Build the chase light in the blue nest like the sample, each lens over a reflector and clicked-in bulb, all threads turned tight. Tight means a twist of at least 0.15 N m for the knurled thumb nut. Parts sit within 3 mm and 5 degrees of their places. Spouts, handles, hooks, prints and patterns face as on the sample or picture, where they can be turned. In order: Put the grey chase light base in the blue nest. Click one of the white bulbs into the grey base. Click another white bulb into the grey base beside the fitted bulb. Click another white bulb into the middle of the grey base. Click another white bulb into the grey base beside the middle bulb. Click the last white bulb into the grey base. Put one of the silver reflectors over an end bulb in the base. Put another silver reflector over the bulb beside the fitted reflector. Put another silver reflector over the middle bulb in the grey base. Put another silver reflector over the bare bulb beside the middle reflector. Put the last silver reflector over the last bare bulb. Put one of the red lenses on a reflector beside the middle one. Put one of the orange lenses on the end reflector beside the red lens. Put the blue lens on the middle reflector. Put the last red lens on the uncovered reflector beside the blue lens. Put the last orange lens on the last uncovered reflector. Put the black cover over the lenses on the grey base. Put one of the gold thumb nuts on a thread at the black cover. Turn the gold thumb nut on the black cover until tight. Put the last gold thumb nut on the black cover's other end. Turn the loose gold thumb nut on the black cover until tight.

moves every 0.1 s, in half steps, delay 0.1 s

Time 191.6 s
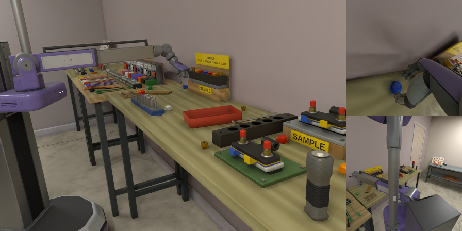C517 R513590712500600500590500457043t515518622i524576623m507577623r491531578l482532570e464539708

R498520499t500502500i500498500m500499500
R498514499t500506500i500495500m500495500
R498510499t500509500i500491500m500492500
Rt500511500i500490500m500490500
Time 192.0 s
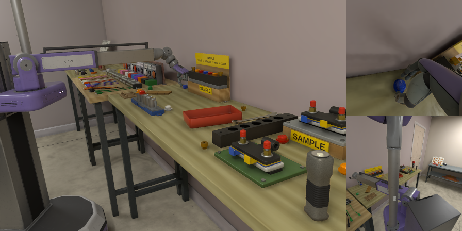C517 R513594712500600500590500457034t515523622i524572623m507572623r491531578l482532570e464542708

Rt500502499i500495500m500498500
Rt500507498i499496499m500497499r500499498l501500500
R497498497t501514495i499493498m499494498r501499496l501499497
Rt502519494i499491498m499491497l502499496
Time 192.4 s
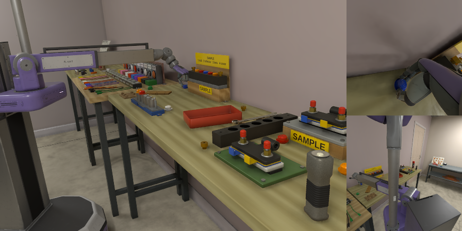C517 R513595712500600500590500457024t515528621i524567623m506567622r491531577l482532568e464543708

Rt502514496i499493499m500494498r500499496
R498494499t502514496i499492499m500493498r500499496l502499496
R495478495r500499496l501499496
R490462485t501516495i499490498m500492498r500499496l501499496
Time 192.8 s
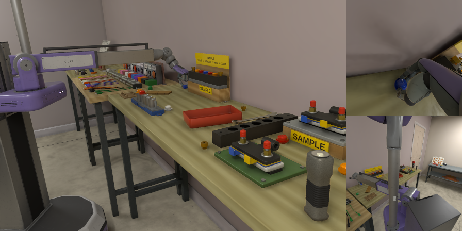C517 R513593712500600500590500457023t515529621i524567623m506567622r492530573l484530564e464542708

R475456456500496500500r500499496l501500496
R460462429500490500500t502517494m500491497r500499496
R450472411500482500500i498490498r500499496l500500498
R446476404500476500500t502520493i498489497m499490496r500499496l500500498
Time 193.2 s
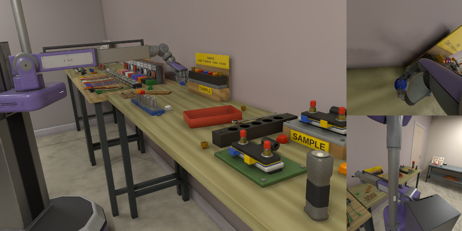C517 R506586699500600500593500463023t515529621i524566623m507567623r492529569l484530559e456535694

R445480401500472500500t503522492i498488497m499489496r500499496
R446480404500472500500r500500496l500501499
R448480404500474500500l500501499
R448480404500474500500
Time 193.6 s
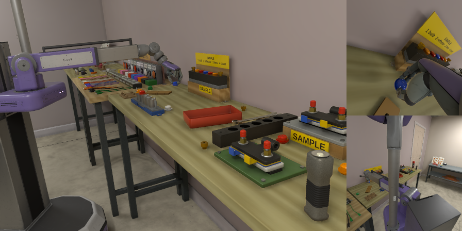C517 R495582679501600500598499482022t515529621i524566623m506567622r492528566l483531557e443532671

R446480402500472500500
R446480402500472500500r500501497
R448482404499474502500
R446482404499474502500
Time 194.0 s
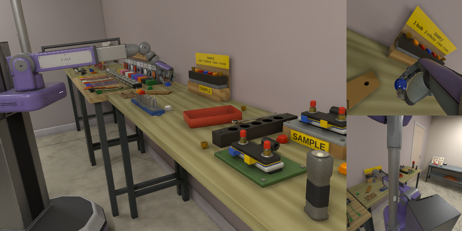C517 R484579659501600500600499502022t515529621i524566623m506567622r492529564l483531556e431529649

R448482404500472500500
R446480402500472500500
R448480404500472500500
R448480404499472502500
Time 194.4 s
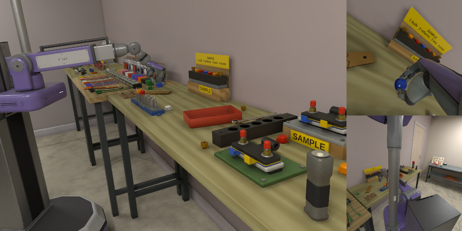C517 R473575640501600501598499522022t515529621i524566623m506567622r492529564l483531556e421526628

R446482402499472502500
R448484404498474499500
R451492409498480499500
R456504419499488502500
